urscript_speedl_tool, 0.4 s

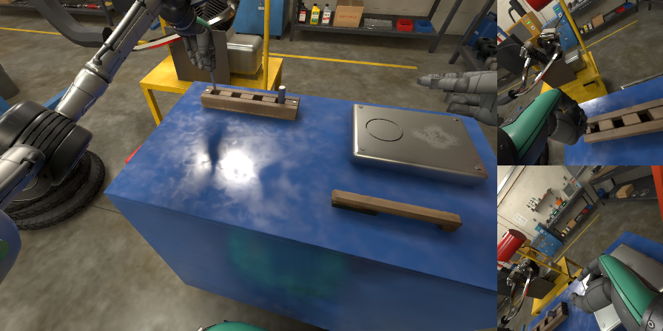R 311 220 377, -68 24 69, 73 25 63, 14, tips 15 26 124, 15 68 126, 7 43 74, -10 40 66, -22 39 60. L -110 294 607, 13 99 -2, -3 -2 -100, 0, tips 15 -36 122, 21 -50 124, 4 -50 123, -13 -48 122, -28 -50 110. Camera 415, -2 76 65, 100 3 0

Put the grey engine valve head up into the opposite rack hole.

speedl(in_tool([0.000, 0.000, 0.000, 0.00, 0.00, 0.00]), a=5) # right
rq_move(217) # right
set_thumb([0.000, 0.000, 0.000]) # right
set_index([0.000, 0.000, 0.000]) # right
set_middle([0.000, 0.000, 0.000]) # right
set_ring([0.000, 0.000, 0.000]) # right
set_little([0.000, 0.000, 0.000]) # right
speedl(in_tool([-0.026, 0.007, 0.060, 0.02, -0.03, -0.01]), a=5) # left
rq_move(255) # left
set_thumb([0.000, 0.000, 0.000]) # left
set_index([0.000, 0.000, 0.000]) # left
set_middle([0.000, 0.000, 0.000]) # left
set_ring([0.000, 0.000, 0.000]) # left
set_little([0.000, 0.000, 0.000]) # left
